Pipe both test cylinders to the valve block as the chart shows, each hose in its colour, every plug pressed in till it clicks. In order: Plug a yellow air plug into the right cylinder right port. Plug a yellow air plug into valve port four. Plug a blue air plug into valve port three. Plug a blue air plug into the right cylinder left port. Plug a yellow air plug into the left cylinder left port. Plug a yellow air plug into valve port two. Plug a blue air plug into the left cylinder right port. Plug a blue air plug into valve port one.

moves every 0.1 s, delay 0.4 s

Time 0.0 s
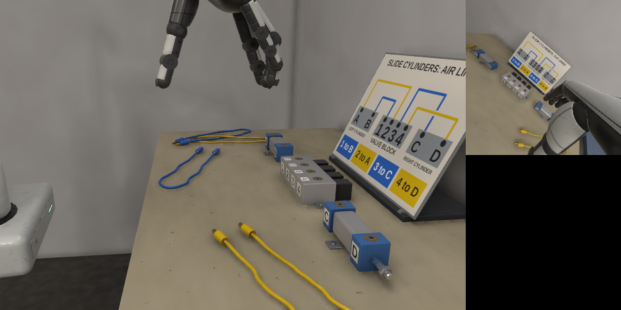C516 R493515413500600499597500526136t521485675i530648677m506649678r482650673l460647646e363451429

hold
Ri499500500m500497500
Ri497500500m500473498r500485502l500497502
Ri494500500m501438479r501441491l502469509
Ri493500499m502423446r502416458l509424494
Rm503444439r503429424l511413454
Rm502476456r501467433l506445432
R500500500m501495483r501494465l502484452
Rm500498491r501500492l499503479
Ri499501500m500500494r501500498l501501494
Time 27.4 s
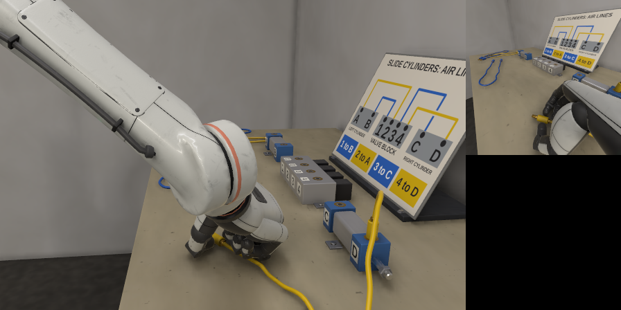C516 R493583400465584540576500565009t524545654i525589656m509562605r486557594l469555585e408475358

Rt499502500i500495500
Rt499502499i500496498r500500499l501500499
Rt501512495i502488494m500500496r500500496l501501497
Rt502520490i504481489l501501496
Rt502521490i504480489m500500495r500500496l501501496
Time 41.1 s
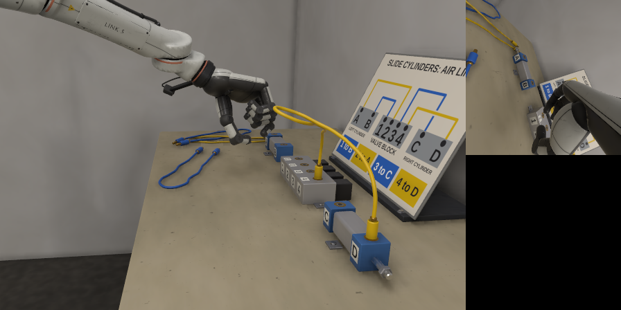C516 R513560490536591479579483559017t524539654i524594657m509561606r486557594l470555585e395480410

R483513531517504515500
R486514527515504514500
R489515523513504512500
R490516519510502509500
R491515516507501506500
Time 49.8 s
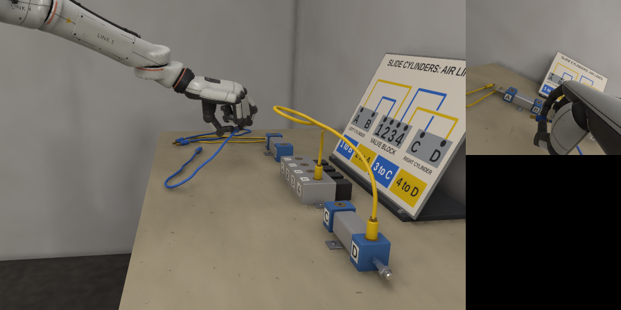C516 R505561511535593515593464504000t525551654i532580656m509564589r485561580l469560572e391484418

R518495471479489491500
R518497471478489492500
R519497471478489492500
R519500471478489492500
R519501472478489493500
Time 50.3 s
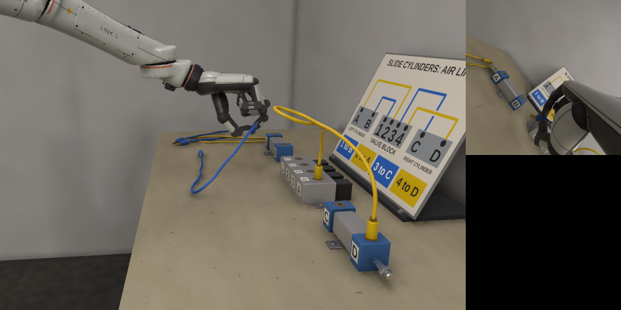C516 R516556495550586487581458540000t524552654i527580656m509564589r485561580l469560572e392480413

R519502472478490493500
R520502473479490493500
R519504474479490494500
R519505476481491494500
R518505479483492495500
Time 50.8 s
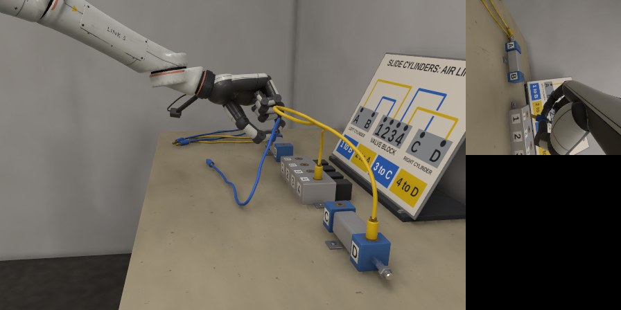C516 R528555479566567466564472571000t524552654i527580656m509564589r485561580l469560572e395479408

R517505481487494497500
R516506482491496498500
R514505486495498498500t505521489
R511503490498499499500
R506501494499500500500t504518492i502483491r500501499l500500499
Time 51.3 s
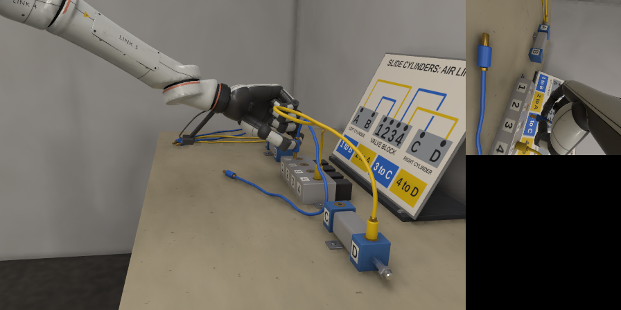C516 R539557466579545458549496587000t524552654i527580656m509564589r485561580l469560572e400480405

R503501496t503513494i501487494m500501498r500502498l500501498
R501500498t502509496i499490495
Rm500500499l501500500
Rm500500501
Rt502511495r500499501l501499501
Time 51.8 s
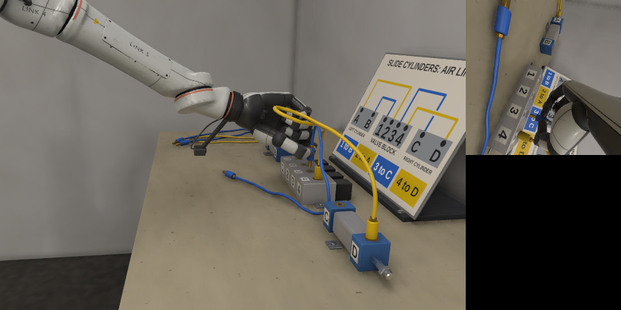C516 R545560460581540457547502588000t526552654i529580657m509564589r485561579l468560572e404483404

Rt502510496i502490495
Rt501510496
hold
R500499498
R501501498499500504500
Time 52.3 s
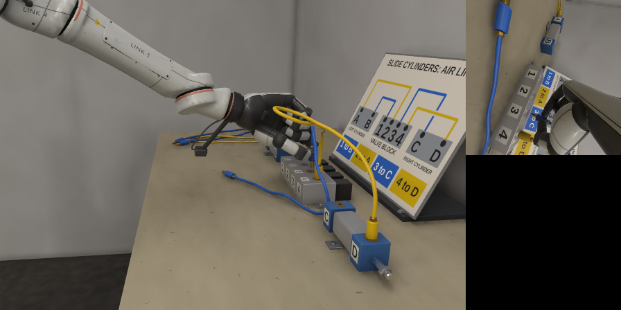C516 R545560460581540457547502588000t527551654i526581657m509565588r486562579l468560571e404483404

R502503498498500508500
R501503499499500506500t501511495i502489494m500499501
R499503499t501513494i502487493
R498502499
R497500499t501510496i502490495
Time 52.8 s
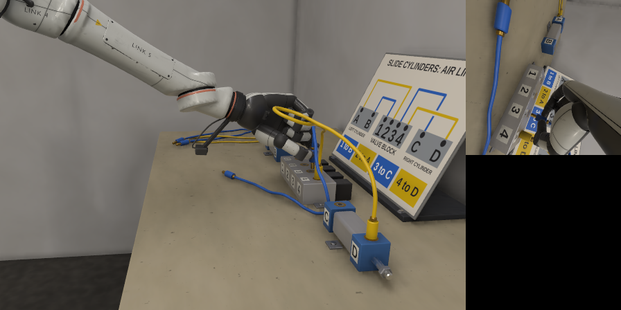C516 R546561460579543456547505588000t526551654i526581657m509565588r486561579l469560572e405484404

R496500499
R496500498
R496499498
R496499498t501511495i502489494
R499499499t501513494i503487492
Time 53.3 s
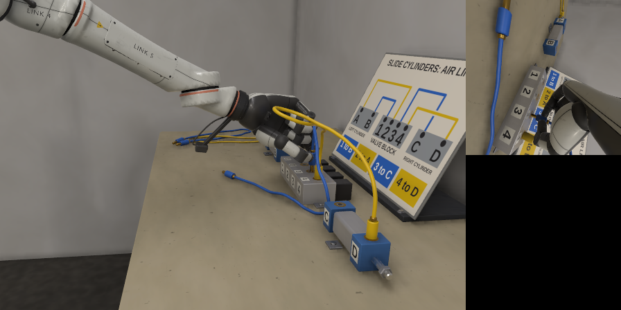C516 R545563460577546456546507588000t526551654i526581657m509564589r486561579l469560572e405484404

R501499499t501515493i503484491
R502500499t501517492i503482490
R501501498t502519491i504481489
R500501498t501515493i503484491m500501499
R499500498t501511496i503488494m500501498r499501498l500501499
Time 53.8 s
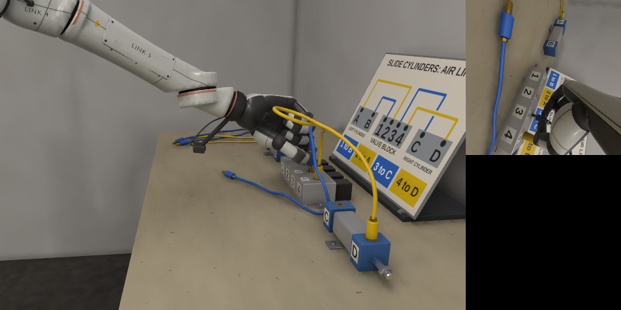C516 R545563460577546456546507588000t527551654i526581657m509564589r486561579l469560572e405484404

Rt501511495m500501499r500501499
R499500498t501514494i503486492l501500500
Rt501516492i503483490r500500501l501499501
Rt501518491i503481488m500499501
Rt501520489i503478486
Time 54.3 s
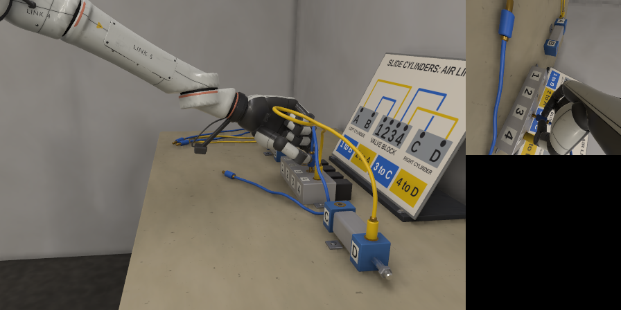C516 R545563460577546456546507588000t526551654i526581657m509565588r485562578l468560571e405485404

R498502497
R498502497t502520489
R498505497
R499507497500500500500
R499509497
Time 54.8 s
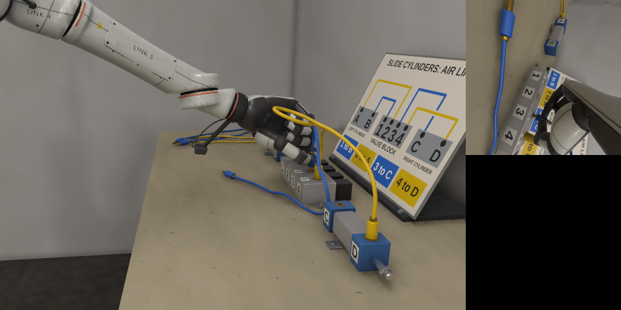C516 R545563460577546456546507588000t526552654i526581657m509564589r486562579l468560572e405485404

R498508497
R498510497
R499513496
hold
hold
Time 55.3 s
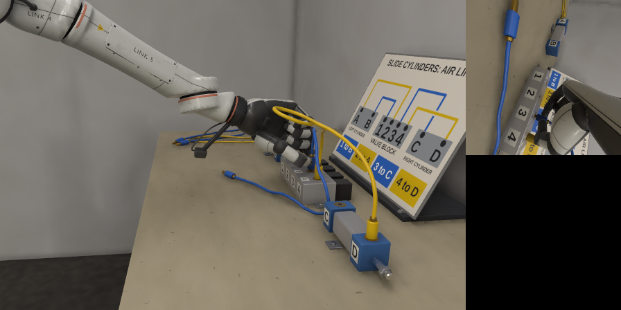C516 R545565460578545456546506588000t525552654i526581657m509564589r486562579l468560572e406485404

R498507496
hold
R498506496
R498501496500500500500
R498495497t503515493i504483490
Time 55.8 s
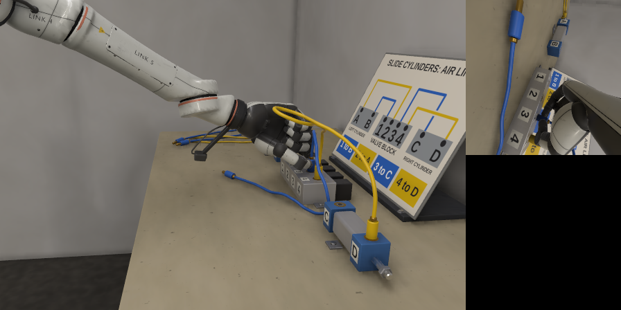C516 R545567460578545456546506588000t525553654i526581657m509564589r486562579l468560572e406486404

R498494497t501505498i501494497
R498495497t498499500i499500500
Ri497500499
Rt498497499i499500499
Rt499497500i499501499
Rt500494500i499505499m500499503r500499502l500499502
Ri499505499m500499508l501496504
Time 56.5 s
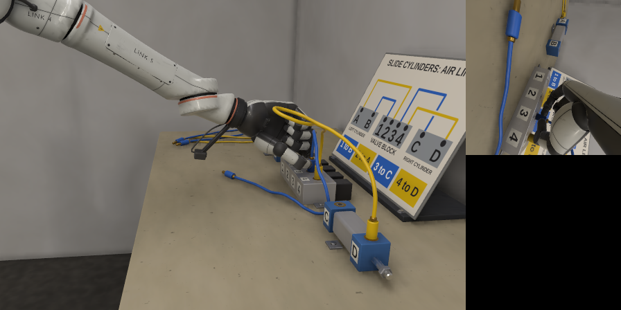C516 R545566459577546456546506588000t526552654i526584658m509564589r486562579l468560572e405485404

Ri499504499m500497510r500497508l501498506
Ri500501499m500498510r500498505l502497505
Ri500499500m499500508r500498509l501499507
Rm499501506r500499507
Rr500499506l500501504
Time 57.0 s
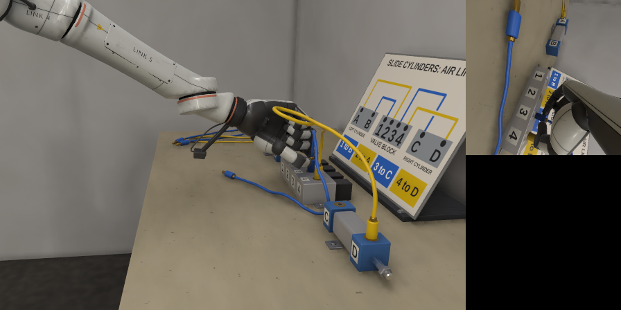C516 R545565459577545456547506588008t524547654i525589657m509563592r486561581l468558574e405485404

Rl501500503
hold
R498498500r500500501
R491496504502500501500
R484494508503501502500
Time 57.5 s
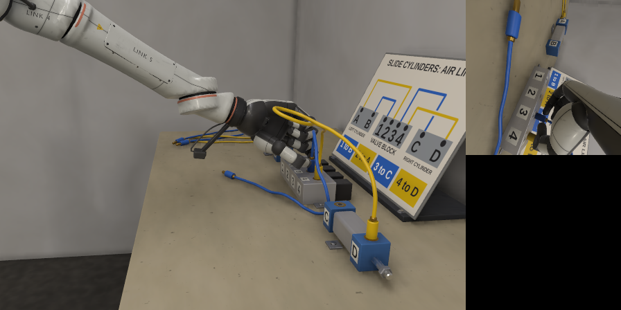C516 R545565459578545456546506588009t524545654i525590657m509561604r486557592l469556582e405485404

R481492509505504505500
R481492508508506508500
R482491506511507510500
R484490505512507511500
R485491504512507512500
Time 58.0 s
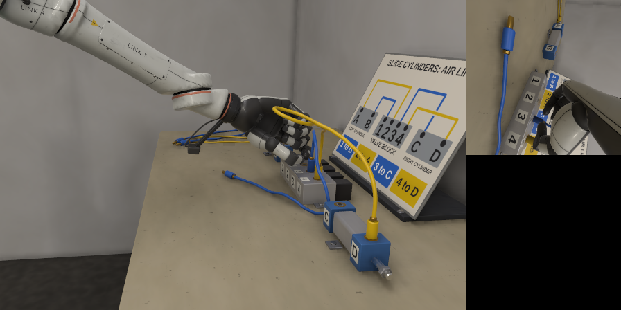C516 R540564462576549457547504588009t524545654i525590657m509561604r486557594l470555585e403483404

R485491504513507513500
R484492502514507514500
R484491501514506514500
R485492501514506515500
R485495500514506516500
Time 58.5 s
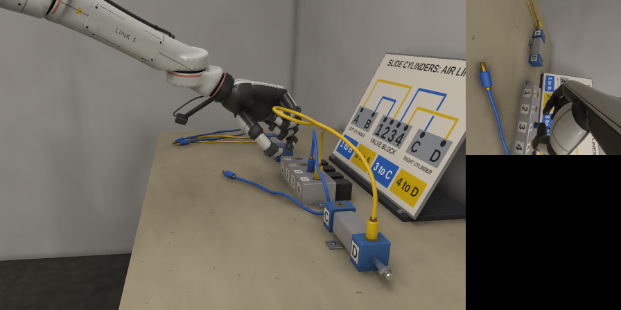C516 R530561466559571461558497581009t524545654i525590657m509561604r486557594l470555585e399478403

R485498499515505516500
R486500498516504516500
R486504498516504518500
R487507498516504518500
R489510498517504518500
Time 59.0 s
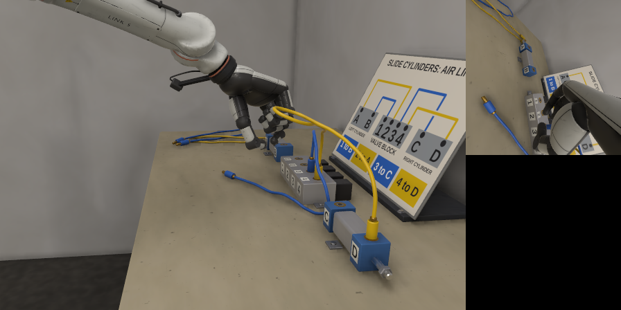C516 R521559468533591477568494573009t524545654i525590657m509561604r486557594l470555585e398475399

R490512498518504518500
R491514499519503518500
R491515499519503518500
R493515500518503516500
R493515501516503514500
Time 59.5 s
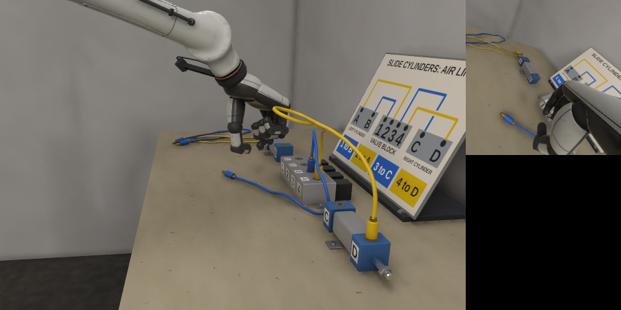C516 R511564470499600508575496565009t524545654i525590657m509561604r486557594l470555585e402475392

R492516502513502512500
R491516504510502509500
R492514506507501506500
R493510506504500504500
R495507504
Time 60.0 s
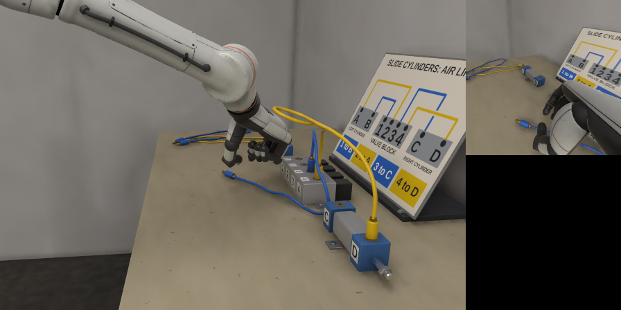C516 R506571473475590536579498561009t524545654i525590657m509561604r486557594l470555585e409480389

R496504502
hold
hold
hold
hold
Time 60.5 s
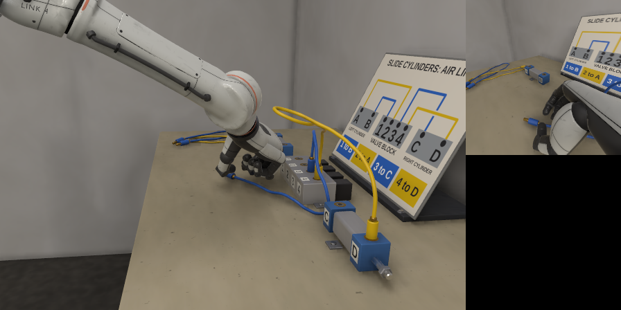C516 R503577477468584543579499561009t524545654i525590657m509561604r486557594l470555585e412484390

R496503504500499500500
R492508508500498500500
R490510509500498500500
R492509507
R494507505
R496505503
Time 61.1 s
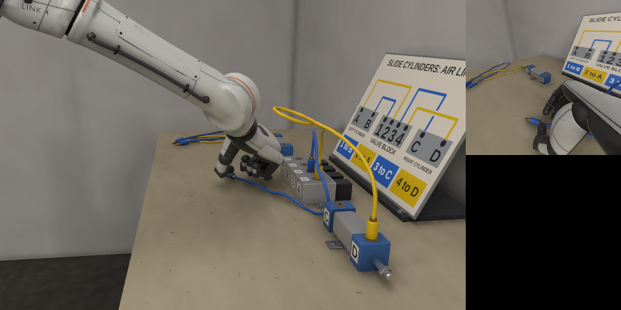C516 R501579479467584543579499562009t524545654i525590657m509561604r486557594l470555585e412484391

hold
hold
Rt500502501i500497500
Rt500504501i501495500
hold
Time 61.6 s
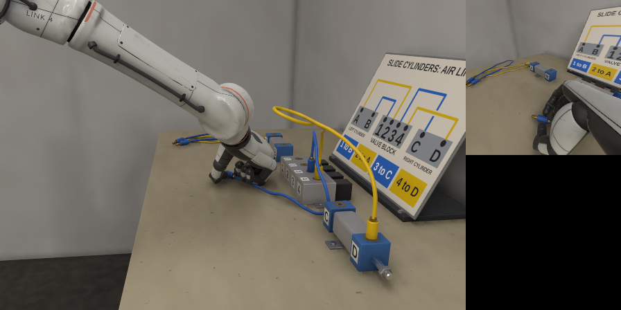C516 R498583481467584543578499562009t524545654i525589657m509561604r486557594l470555585e412485392

Rt500503500i501495500
Rt499503500i500495500
Ri500495500
Rt499502498i500496498
Rt501511494i502488493m500500497r500500496l500501497
Rt502519490i504480488m500500495l501500496
